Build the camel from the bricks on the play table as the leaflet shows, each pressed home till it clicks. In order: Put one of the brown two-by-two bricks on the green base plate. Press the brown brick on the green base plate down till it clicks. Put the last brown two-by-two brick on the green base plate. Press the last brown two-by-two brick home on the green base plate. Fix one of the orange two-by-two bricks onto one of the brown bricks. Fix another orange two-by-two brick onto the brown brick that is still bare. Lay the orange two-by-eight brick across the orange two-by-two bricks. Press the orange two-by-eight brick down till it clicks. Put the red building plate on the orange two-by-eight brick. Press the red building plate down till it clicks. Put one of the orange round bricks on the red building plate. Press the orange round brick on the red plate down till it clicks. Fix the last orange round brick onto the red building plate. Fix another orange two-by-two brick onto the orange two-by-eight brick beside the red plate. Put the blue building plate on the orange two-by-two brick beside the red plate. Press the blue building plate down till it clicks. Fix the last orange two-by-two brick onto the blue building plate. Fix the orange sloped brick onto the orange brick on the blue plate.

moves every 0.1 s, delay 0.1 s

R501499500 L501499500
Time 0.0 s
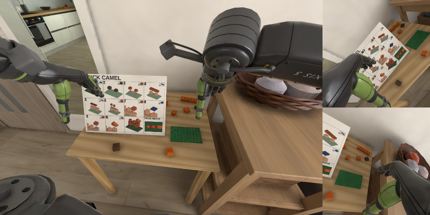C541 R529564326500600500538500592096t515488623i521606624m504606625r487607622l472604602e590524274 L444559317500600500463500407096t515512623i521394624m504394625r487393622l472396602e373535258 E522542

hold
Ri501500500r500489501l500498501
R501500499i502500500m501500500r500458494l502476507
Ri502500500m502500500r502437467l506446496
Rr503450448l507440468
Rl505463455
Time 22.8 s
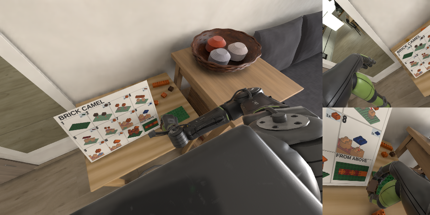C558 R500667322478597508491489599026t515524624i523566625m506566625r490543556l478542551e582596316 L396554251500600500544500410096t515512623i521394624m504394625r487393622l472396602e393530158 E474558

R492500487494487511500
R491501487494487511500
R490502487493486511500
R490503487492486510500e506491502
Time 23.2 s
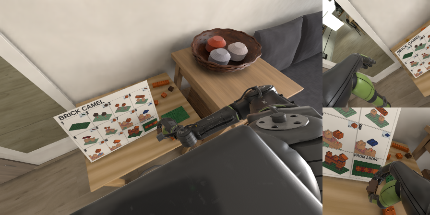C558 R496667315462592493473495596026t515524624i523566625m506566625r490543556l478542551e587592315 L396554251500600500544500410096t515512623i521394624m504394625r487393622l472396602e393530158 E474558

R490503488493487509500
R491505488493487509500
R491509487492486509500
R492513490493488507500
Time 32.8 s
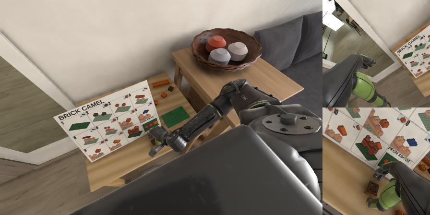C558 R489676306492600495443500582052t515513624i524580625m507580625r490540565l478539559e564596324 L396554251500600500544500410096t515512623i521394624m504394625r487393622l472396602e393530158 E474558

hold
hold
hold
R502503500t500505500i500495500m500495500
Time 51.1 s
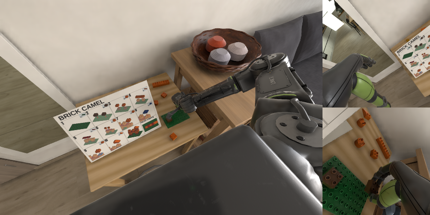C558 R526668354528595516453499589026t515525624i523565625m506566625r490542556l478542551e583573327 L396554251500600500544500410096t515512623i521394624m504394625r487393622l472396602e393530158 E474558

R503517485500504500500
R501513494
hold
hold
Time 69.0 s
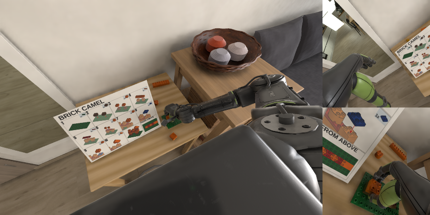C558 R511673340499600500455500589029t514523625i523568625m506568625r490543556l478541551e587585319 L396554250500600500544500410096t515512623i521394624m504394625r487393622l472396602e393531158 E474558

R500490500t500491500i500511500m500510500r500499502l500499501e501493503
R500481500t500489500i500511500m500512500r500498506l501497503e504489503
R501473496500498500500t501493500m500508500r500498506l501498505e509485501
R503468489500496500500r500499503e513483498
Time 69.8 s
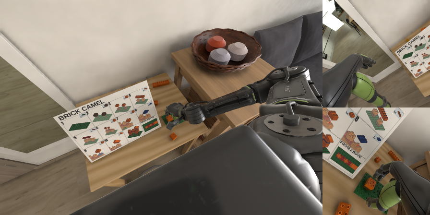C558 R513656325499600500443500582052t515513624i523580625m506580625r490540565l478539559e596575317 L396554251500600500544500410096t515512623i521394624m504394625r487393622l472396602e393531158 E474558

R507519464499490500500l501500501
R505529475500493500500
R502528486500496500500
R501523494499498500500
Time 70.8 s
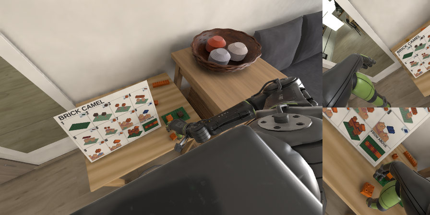C558 R516670313500600499433500574052t515513624i523580625m506580625r490540566l479539559e596582313 L396554251500600500544500410096t515512623i521394624m504394625r487393622l472396602e393531158 E474558

hold
R500500501
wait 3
R501510501t500505500i500495500m500495500
R501520501e493509501
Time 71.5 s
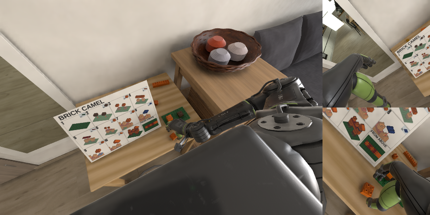C558 R515670314500600500433500574052t515513624i523579625m506580625r490540566l479539559e596582314 L396554251500600500544500410096t515512623i521394624m504394625r487393622l472396602e393531158 E474558

R501520501t500505500i501495500m500495500e492509502
R500515501501500500500t500504500i501495500m500495500
R500508500t500504500i500495500m500495500
Rt500504500i500495500m500495500
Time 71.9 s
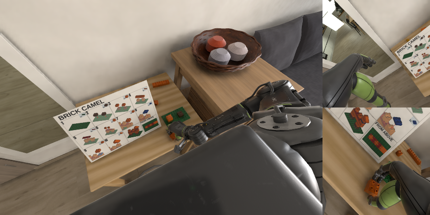C558 R516678314500600500433500574037t515520625i524571625m506572625r490540566l479539559e593587314 L396554251500600500544500410096t515512623i521394624m504394625r487393622l472396602e393531158 E474558

Rt500504500i500495500m500495500
Rt500505500i500495500m500495500
Rt500505500i500495500m500495500
Rt500502500i500499500m500499500
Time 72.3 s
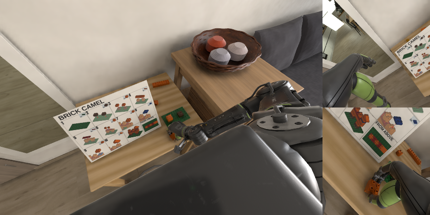C558 R516678314500600500433500574029t515523625i524566626m506567626r490540566l479539559e593587314 L396554251500600500544500410096t515512623i521394624m504394625r487393622l472396602e393531158 E474558

Rt500510497i499496498m500496498r500500499l500500499
Rt501520494i498491497m500492496r500500497l500500497
R500495500t502525492i498488496m500489495
R500489500r500500497l501501497
R500483500i499488497m499489496r500500497l501501497
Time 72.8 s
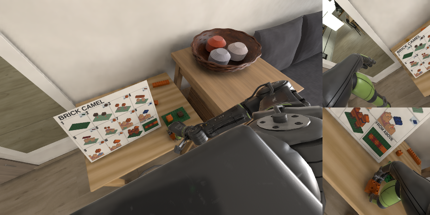C558 R516677314500600500433500574026t515525624i523566625m507566625r490540563l479539557e593585314 L396554251500600500544500410096t515512623i521394624m504394625r487393622l472396602e393531158 E474558

R501481500t502523493
R500487500r500500497l500500498
hold
Rr500501497l500500498
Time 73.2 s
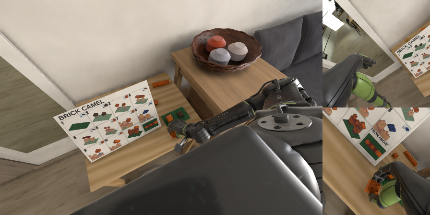C558 R516671314500600500433500574026t515525624i524566625m506566625r490540560l479540554e595583314 L396554251500600500544500410096t515512623i521394624m504394625r487393622l472396602e393531158 E474558

hold
R501497502
R505487512500502500500r500501498l500501499
R509477524500505500500
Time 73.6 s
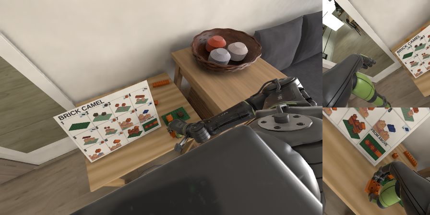C558 R516670315500600500433500575026t515525624i524566625m506566625r490541558l479540552e596581314 L396554251500600500544500410096t515512623i521394624m504394625r487393622l472396602e393531158 E474558

R513473535499507501500
R515474542499508501500r499501499l500501499
R517481547500509501500
R517492548500510501500
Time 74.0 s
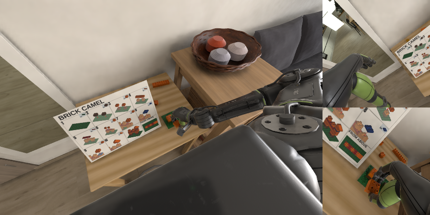C558 R522659331499600500442500582026t515525624i524566625m506566625r490542556l478541551e602570312 L396554251500600500544500410096t515512623i521394624m504394625r487393622l472396602e393531158 E474558

R516507544500509501500e499495503
R513519537500508500500e493503507
R508524523500505500500e490510507
R504523510
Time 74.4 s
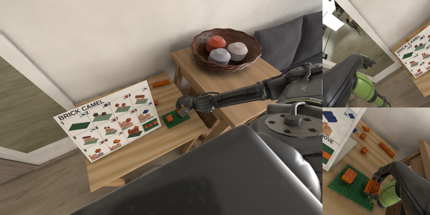C558 R528663349498600499453499588026t515525624i524566625m506566625r490542556l478542551e600571314 L396554250500600500544500410096t515512623i521394624m504394625r487393622l472396602e393531158 E474558

R502514502501501500500
hold
hold
hold
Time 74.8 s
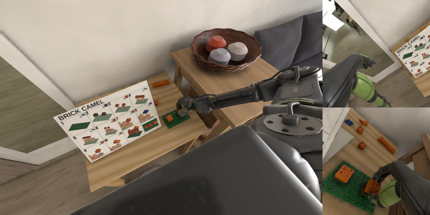C558 R529669350497600500454499589026t515525624i524566625m506566625r490542556l478542551e599573315 L396554250500600500544500410096t515512623i521394624m504394625r487393622l472396602e393531158 E474558

R499502500
R499504499501499500500
R499504499
R500504500
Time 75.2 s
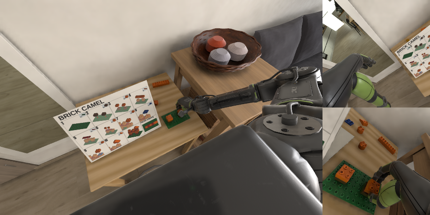C558 R528670350498600501453498589026t515525624i524566625m506566625r490542556l478542551e599574315 L396554250500600500544500410096t515512623i521394624m504394625r487393622l472396602e393531158 E474558

R500503500
R500502500
R500501500
hold
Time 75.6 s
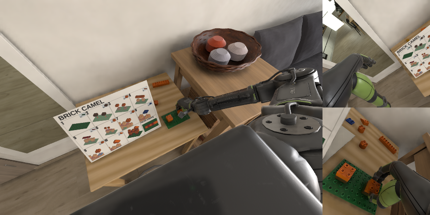C558 R528671350497600501453498588026t515525624i524566625m506566625r490542556l478542551e598575315 L396554251500600500544500410096t515512623i521394624m504394625r487393622l472396602e393531158 E474558

hold
R500503500
R500505500
R500507499
R500509499
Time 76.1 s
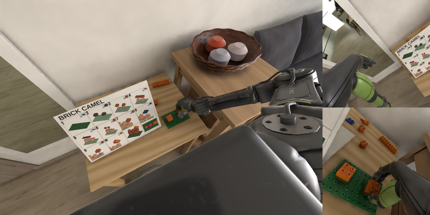C557 R528672350497600501453498588026t515525624i524566625m506566625r490542556l478542551e598575315 L396554251500600500544500410096t515512623i521394624m504394625r487393622l472396602e393531158 E474558

R500510500
R501511499
hold
R501509499
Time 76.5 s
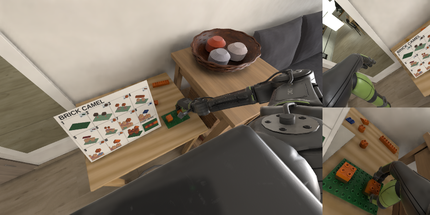C557 R528673351497600502453497588026t515524624i524565625m506565624r490542556l478542551e597576316 L396554251500600500544500410096t515512623i521394624m504394625r487393622l472396602e393531159 E474558

hold
hold
R501503499t501513498i499495499m500495499
R501498499t500501500i500499500m500499500
Rt500498500i500502500m500502500
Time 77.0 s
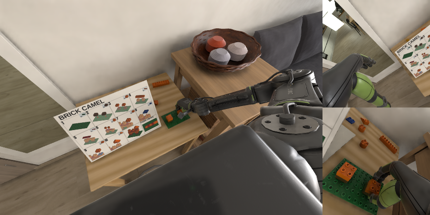C558 R528672350497600501453498588028t515523624i524566625m506566625r490542556l478542551e598576315 L396554251500600500544500410096t515512623i521394624m504394625r487393622l472396602e393531158 E474558

R501498499t500496500i500504500m500504500
R501489499t500491500i500512500m500511500r500499502l500499501
R499479499t500490500i500513500m500512500r501497503l501498505
R493473493500497499500t500494500i500509500r500498506l500499504
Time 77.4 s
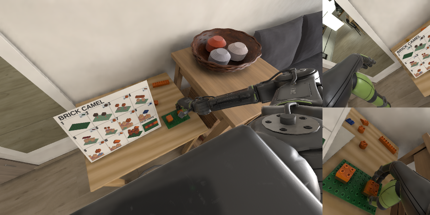C558 R528668349497600501454498589046t515515624i524577625m506576625r490541558l478540552e599573314 L396554250500600500544500410096t515512623i521394624m504394625r487393622l472396602e393531158 E474558

R485469486500494499500m500504501r500499504l501498504
R475469479500492499500r500500503l501499504e499490505
R467470473499490499500r500500502l501499504e493495509
R463472472499488500500r500500502l500501503e488498512
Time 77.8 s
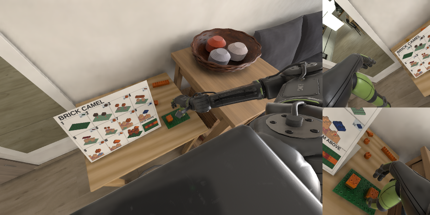C558 R518655341499600500443499582052t515513624i524580625m506580625r490540562l479539558e599569316 L396554251500600500544500410096t515512623i521394624m504394625r487393622l472396602e393531158 E474558

R462473473500488500500r500500502l500500501e484502514
R462473474500488499500r500500502l500500501
R463474474500488499500r500500502
R466476477500489500500
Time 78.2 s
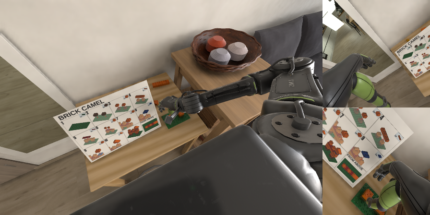C558 R501643329500600500429500571052t515513624i524580625m506580626r490540565l478539559e591571323 L396554251500600500544500410096t515512623i521394624m504394625r487393622l472396602e393531158 E474558

R472480480500491500500
R485489488
R496496497500499500500
hold
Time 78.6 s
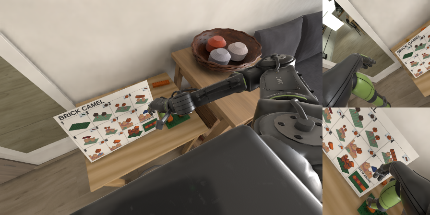C558 R494638323500600500424500565052t515513624i524580625m506580626r490540566l478539560e585572327 L396554251500600500544500410096t515512623i521394624m504394625r487393622l472396602e393531158 E474558

hold
B501500499
B506499491
B515496476
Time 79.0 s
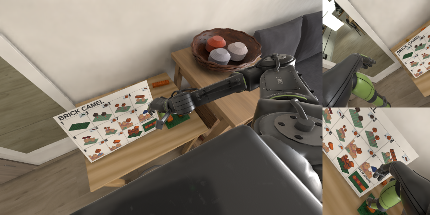C557 R493638324500600501424500565052t515513624i524580625m506580626r490540566l478539560e584572328 L396554251500600501544501410096t515512623i521394624m504394625r487393622l472396602e393531159 E474558

B524493459
B532490446
B537488438
B540487435
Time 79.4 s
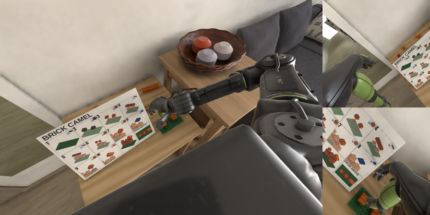C557 R494638324500600500424500565052t515513624i524580625m506580626r490540566l478539560e585572327 L396554251500600500544500410096t515512623i521394624m504394625r487393622l472396602e393530159 E474558

B538488437
B534490443
B526492454
R501498496 B518494470
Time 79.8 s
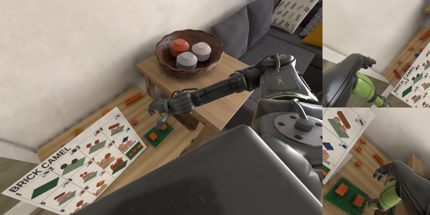C558 R494638323500600500424500565052t515513624i524580625m506580626r490540566l478539560e585571325 L397554250500600500544500410096t515512623i521394624m504394625r487393622l472396602e394531156 E474558

B508498487
hold
hold
hold
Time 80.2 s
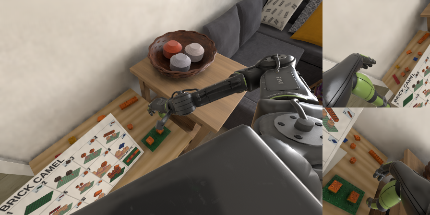C558 R494638323500600500424500565052t515513624i524580625m506580626r490540566l478539560e585572327 L397554250500600500544500410096t515512623i521394624m504394625r487393622l472396602e393531157 E474558

hold
hold
hold
hold
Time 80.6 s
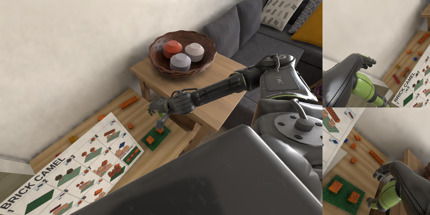C558 R494638323500600500424500565052t515513624i524580625m506580626r490540566l478539560e585572326 L396554250500600500544500410096t515512623i521394624m504394625r487393622l472396602e393531158 E474558

hold
hold
R490505510500501500500
R478511522500503500500
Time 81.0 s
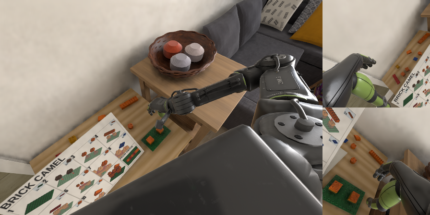C558 R493638324500600500424500565052t515513624i524580625m506580626r490540566l478539560e585572327 L396554251500600500544500410096t515512623i521394624m504394625r487393622l472396602e393531158 E474558

R471514529500504500500
R468516532500504500500
R466516533500504500500e465506512
R467516533500504500500
